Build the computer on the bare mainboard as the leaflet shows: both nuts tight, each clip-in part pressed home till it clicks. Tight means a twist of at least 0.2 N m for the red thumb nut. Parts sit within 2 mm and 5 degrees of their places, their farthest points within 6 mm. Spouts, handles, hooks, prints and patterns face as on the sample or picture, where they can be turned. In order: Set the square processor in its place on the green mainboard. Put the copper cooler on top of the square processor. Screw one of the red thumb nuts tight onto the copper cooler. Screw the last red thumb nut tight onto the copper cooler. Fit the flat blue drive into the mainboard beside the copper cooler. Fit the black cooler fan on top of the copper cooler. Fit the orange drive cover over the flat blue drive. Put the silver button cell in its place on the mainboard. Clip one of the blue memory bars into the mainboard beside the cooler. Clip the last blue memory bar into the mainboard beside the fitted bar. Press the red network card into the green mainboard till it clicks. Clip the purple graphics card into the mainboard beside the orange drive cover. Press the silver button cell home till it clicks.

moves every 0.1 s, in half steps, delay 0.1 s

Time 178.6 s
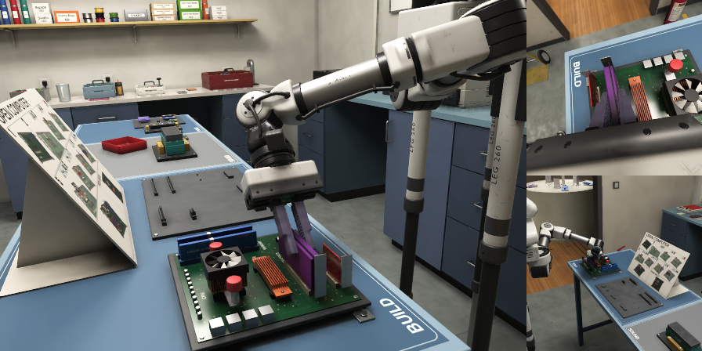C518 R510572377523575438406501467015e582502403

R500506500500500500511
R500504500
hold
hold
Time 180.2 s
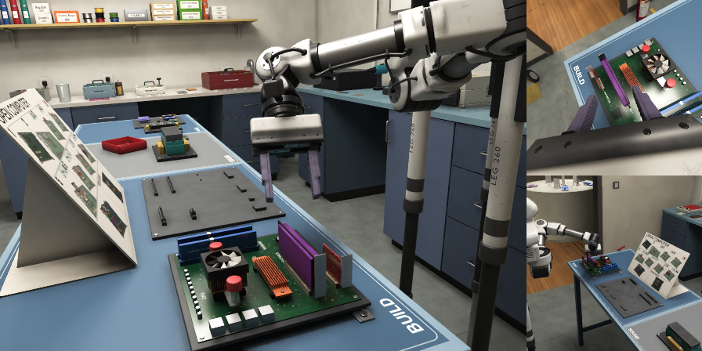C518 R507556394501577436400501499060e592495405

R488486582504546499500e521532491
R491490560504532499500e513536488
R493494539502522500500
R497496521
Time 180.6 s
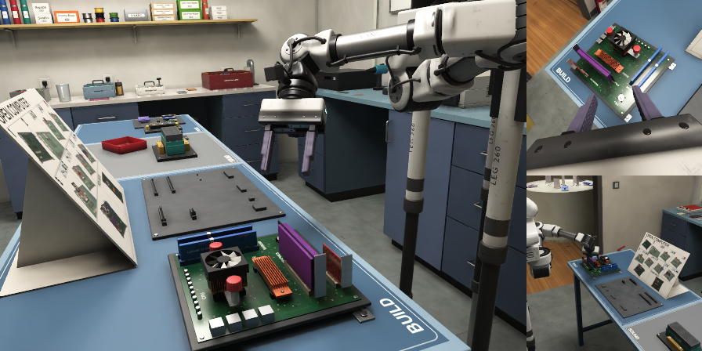C518 R505552411481578441405501532060e597499404

hold
R500502500502500500500
hold
R500502498500502500500
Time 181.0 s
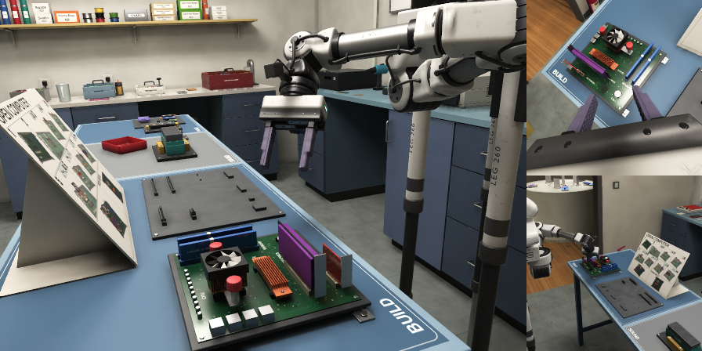C518 R505552414478579442407501537060e597499404

R498510496500508500500
R497522492502518500460
R494540487502532500460
R492554483502542500460
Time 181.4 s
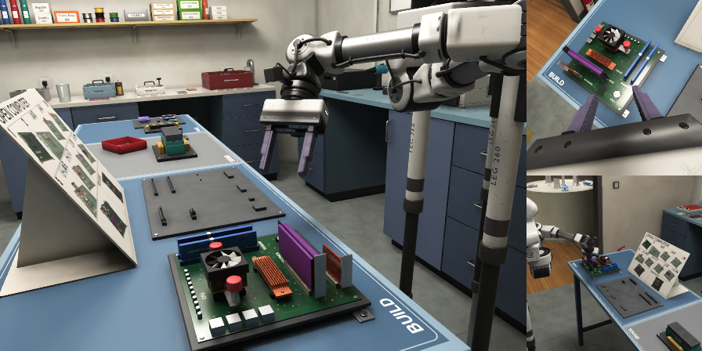C518 R504554413474579445410500543060e600502404

R492564481504550498500
R492566481504552498500
R494562483502546498460
R496554486502538498469
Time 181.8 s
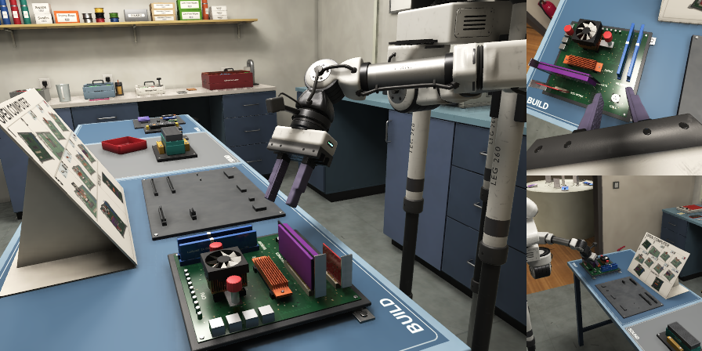C518 R502567409458581459430500571031e612513404

R497542492502524498500
R499532496502512500500
R500516500500506500500
hold
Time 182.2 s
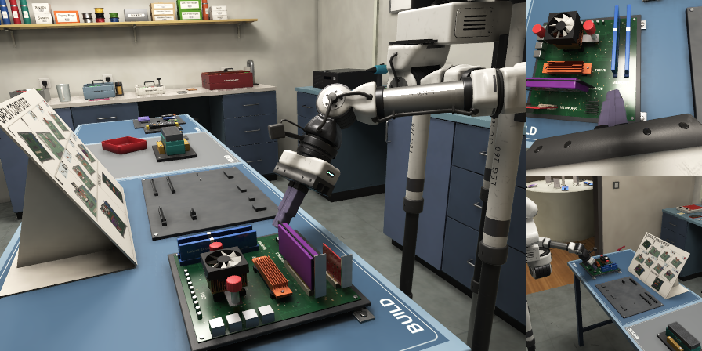C518 R502577408452582469445500584000e618520405

R500500500
hold
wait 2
R500512500502500500500
R500524502
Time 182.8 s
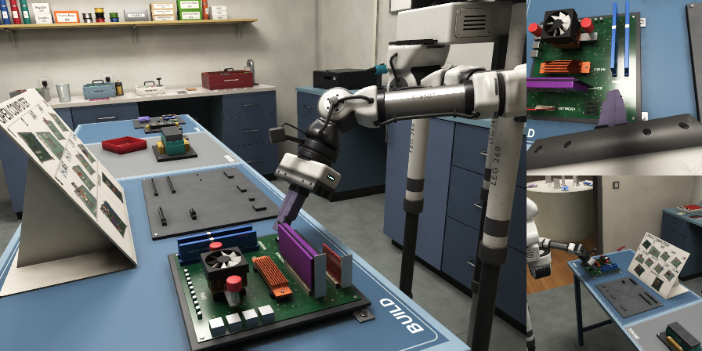C518 R502577407452582469446500584000e618520405

R500526500502500498500
R500524500
R500530500503498496500
R500536500
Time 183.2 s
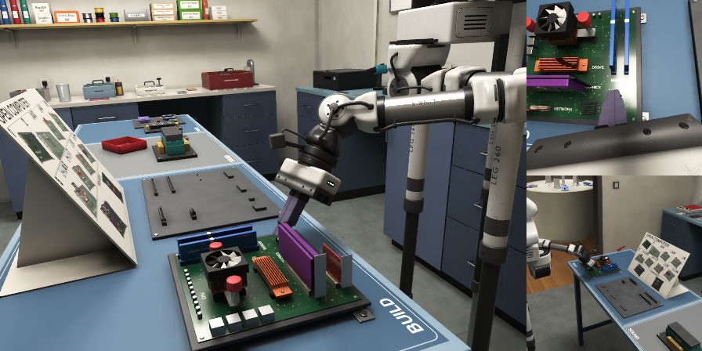C518 R502580408451582469446500584000e618522405

R500542500505500493500
R500546498
hold
hold
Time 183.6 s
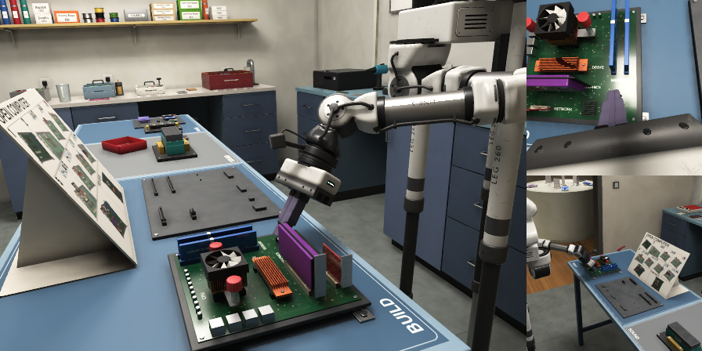C518 R502580408451582469446500584000e617522405

R500534500505498493500e494502497
R500522500503498496500e496496499
R500512500502500498500
R500500502
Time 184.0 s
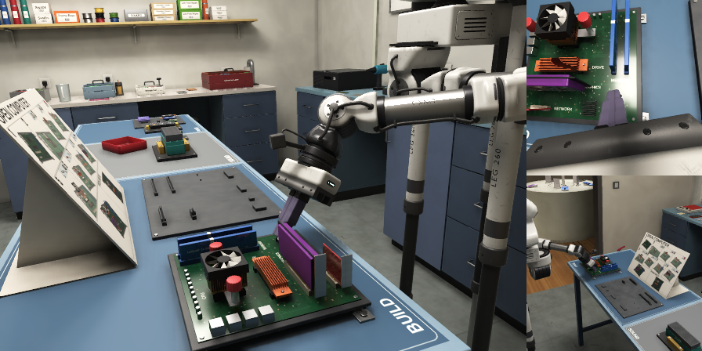C518 R502580408452582469446500584000e618521405

R500486500
R502476500
R502480500500500500500e504508499
Re504538498
